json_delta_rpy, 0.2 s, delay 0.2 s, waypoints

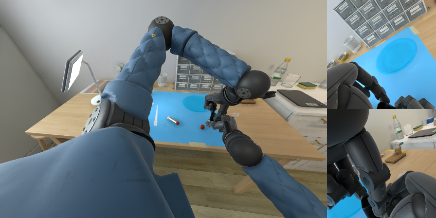R 475 352 115, -15 83 -54, 98 18 0, 23, tips 16 26 124, 25 65 124, 6 65 124, -14 43 56. L 472 357 154, 0 0 -100, -13 -99 0, 10, tips 16 -27 123, 25 -61 125, 6 -45 63, -14 -43 56. Camera 152 84 473, 24 74 -62, 95 -31 0

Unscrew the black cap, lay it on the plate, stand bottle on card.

{"right": {"position": {"x": 1.9, "y": -1.2, "z": -1.6}, "rotation": {"roll": -0.2, "pitch": 0.5, "yaw": 0.0}, "grip": 0.09, "thumb": {"thumb_x": 8.0, "thumb_y": 41.1, "thumb_z": -18.7}, "index": {"index_x": -1.8, "index_y": -19.7, "index_z": -7.5}, "middle": {"middle_x": 0.0, "middle_y": -19.8, "middle_z": -8.6}, "ring": {"ring_x": 0.1, "ring_y": 0.1, "ring_z": 0.0}}, "left": {"position": {"x": -0.1, "y": 0.4, "z": -0.4}, "rotation": {"roll": -0.3, "pitch": 0.0, "yaw": -0.5}, "thumb": {"thumb_x": -0.6, "thumb_y": 1.0, "thumb_z": 0.0}, "index": {"index_x": 0.0, "index_y": -0.7, "index_z": -0.2}, "middle": {"middle_x": 0.0, "middle_y": 0.0, "middle_z": 0.3}, "ring": {"ring_x": 0.2, "ring_y": 0.3, "ring_z": 0.4}}}
